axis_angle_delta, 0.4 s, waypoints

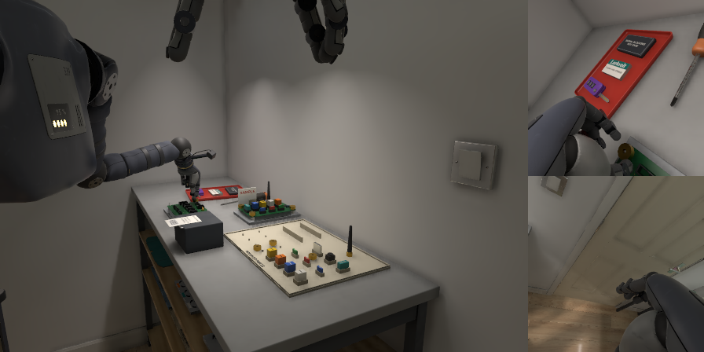R 399 -270 454, 0 0 -100, 100 0 0, 96, tips 15 -12 123, 21 106 124, 4 106 125, -13 107 122, -28 104 102. L 213 746 54, 1 0 -100, -10 -99 0, 15, tips 15 -26 124, 16 -68 126, 6 -44 73, -10 -40 65, -22 -40 58. Base. Camera 390 -574 414, 6 97 -21, 100 -6 0

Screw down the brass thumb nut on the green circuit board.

right position: 0.0 0.0 0.0
left position: 0.0 0.0 -0.1; rotation: 0.00 0.01 1.00 45.2; gripper: 1.4; index: 0.0 0.1 0.0; middle: 0.0 0.0 0.1; ring: 0.0 0.0 0.0; little: 0.0 0.0 0.1
base: 0.0 0.0 0.0
